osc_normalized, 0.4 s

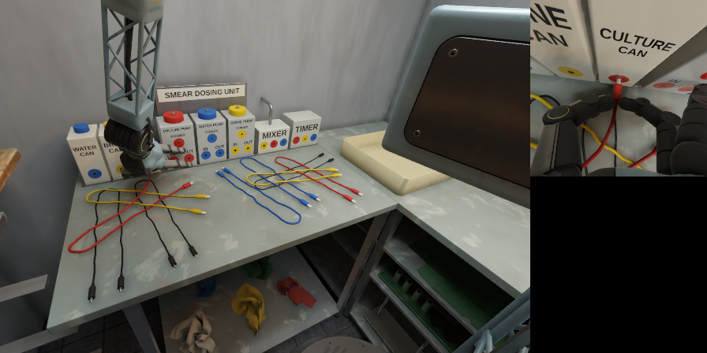R 886 183 848, 58 -24 -77, -22 -97 14, 6, tips 0 -18 161, 30 122 159, 0 11 162, -30 126 155. Camera 119 391 1332, 59 -58 -56, -67 -74 7

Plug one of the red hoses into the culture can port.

[0.029, -0.010, 0.005, -0.005, -0.008, 0.004, 1.00, 0.000, 0.000, 0.000, 0.000, 0.000, 0.000, 0.000, 0.000, 0.000, 0.000, 0.000, 0.000]
